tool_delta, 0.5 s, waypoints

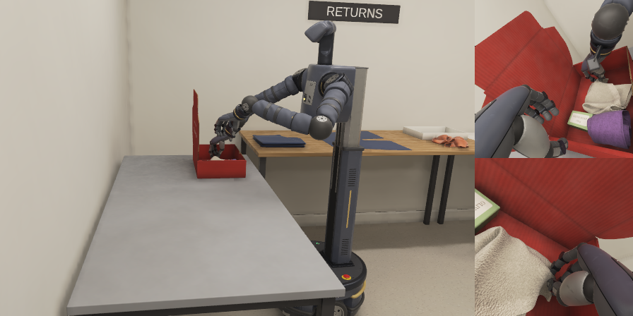R -88 550 2113, 1 100 9, -100 0 9, 0, tips 16 50 121, 21 65 124, 4 41 122, -13 52 122, -28 54 110. L -35 384 1863, -18 97 18, 68 26 -69, 38, tips 15 -21 124, 21 -73 125, 4 -73 125, -13 -74 122, -27 -76 110. Base. Camera 586, 1 25 97, 100 -3 0

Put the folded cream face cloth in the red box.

R499494487t502518490i499489496m501498499r500500500l500501500 L500500500500500500501t500500500m500500500l500500500 B500500500
